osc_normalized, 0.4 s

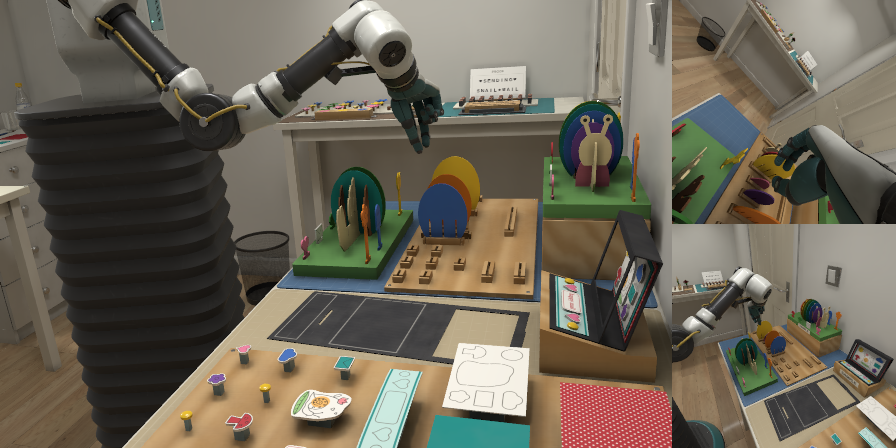R 562 -200 154, 22 2 -97, 28 96 8, 13, tips 15 33 125, 24 60 125, 6 61 125, -10 40 66, -22 39 60. Base. Camera 445 -1313 383, -4 95 -31, 100 1 -9

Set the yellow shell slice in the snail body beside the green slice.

[0.308, 0.223, -0.078, -0.131, -0.009, -0.021, 0.74, 0.000, 0.000, 0.000, 0.000, 0.000, 0.000, 0.000, 0.000, 0.000, 0.000, 0.000, 0.000, 0.000, 0.000, 0.000, 0.000, 0.000, 0.000]
